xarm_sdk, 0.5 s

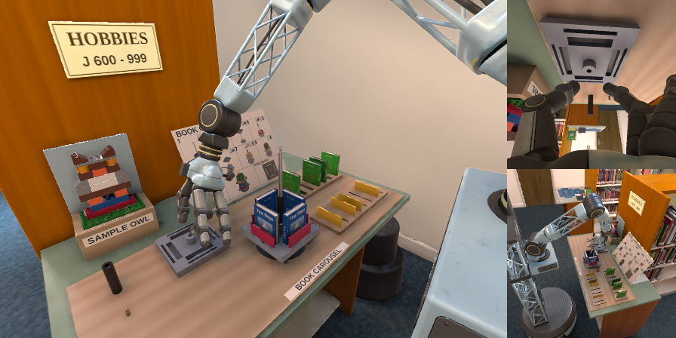R 676 179 98, 5 46 -89, -99 14 1, 41, tips 0 -33 175, 30 125 157, 0 31 178, -30 124 158. Camera 183 450 499, 62 -66 -43, -74 -67 -5
arm.set_servo_cartesian([676.4, 178.9, 97.8, 179.3, 27.6, -98.2])
arm.set_gripper_position(229)
arm.move_thumb(0.0, -33.1, 175.5)
arm.move_index(30.3, 124.6, 156.8)
arm.move_middle(0.0, 31.3, 177.9)
arm.move_ring(-30.3, 123.8, 157.9)

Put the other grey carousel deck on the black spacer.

arm.set_servo_cartesian([677.9, 177.6, 82.2, 179.9, 27.9, -98.7])
arm.move_thumb(0.0, -33.0, 175.5)
arm.move_index(30.3, 124.2, 157.3)
arm.move_middle(0.0, 31.6, 177.9)
arm.move_ring(-30.3, 125.1, 157.3)
